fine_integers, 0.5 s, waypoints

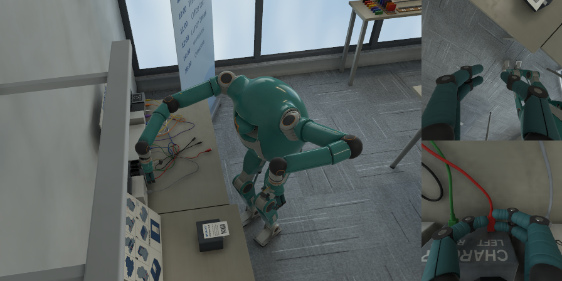R 620 -221 778, -2 5 -100, 43 90 4, 6, tips 0 -13 129, 12 9 130, -12 11 131. L 360 405 986, 1 -5 -100, 1 -100 5, 30, tips 0 24 145, 12 -23 146, -12 -23 146. Base. Camera 1141 1067 2312, -43 -59 -69, -78 62 -5
62001,-22132,77815,-6905,-30352,-661,602,0,-1340,12947,1152,883,13045,-1151,1061,13084,36037,40466,98579,30908,102,112,3008,0,2429,14537,1151,-2285,14649,-1152,-2292,14635,0,0,0

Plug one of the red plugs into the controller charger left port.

62970,-22733,78019,-6989,-30951,-500,0,0,-231,12270,1152,137,12586,-1152,15,12547,36102,40450,98562,30909,101,100,3001,0,2409,14533,1152,-2294,14643,-1152,-2362,14625,5,-9,-2
